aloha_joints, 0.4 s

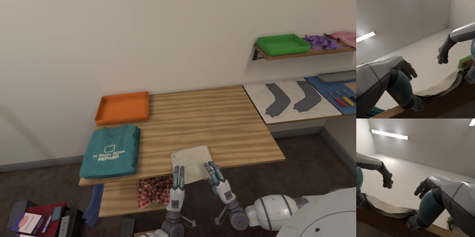R joints 73 41 -92 114 -92 -78 117, 634 -7 806, 96 28 -4, 3 2 100, 75, tips 21 10 153, 30 106 155, 6 104 155. L joints 54 53 -67 113 -104 -64 136, 651 131 803, 95 -32 -4, -4 1 -100, 73, tips 22 -9 153, 30 -102 154, 6 -104 154. Torso joints 334. Base. Camera 196 187 1660, 70 -10 -71, -21 -98 -6
[0.936, 0.918, -1.161, 1.979, -1.812, -1.110, 2.372, 0.61, 0.022, -0.009, 0.153, 0.030, -0.102, 0.154, 0.006, -0.104, 0.154, 1.268, 0.721, -1.609, 1.982, -1.611, -1.366, 2.047, 0.63, 0.021, 0.010, 0.153, 0.030, 0.106, 0.155, 0.006, 0.104, 0.155, 0.334, 0.000, 0.000, 0.000]

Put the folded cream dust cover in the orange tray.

[0.934, 0.914, -1.163, 1.972, -1.817, -1.112, 2.377, 0.51, 0.022, -0.016, 0.153, 0.030, -0.094, 0.154, 0.006, -0.096, 0.154, 1.264, 0.719, -1.610, 1.974, -1.615, -1.368, 2.052, 0.52, 0.021, 0.016, 0.153, 0.030, 0.099, 0.155, 0.006, 0.096, 0.155, 0.334, 0.000, 0.000, 0.000]
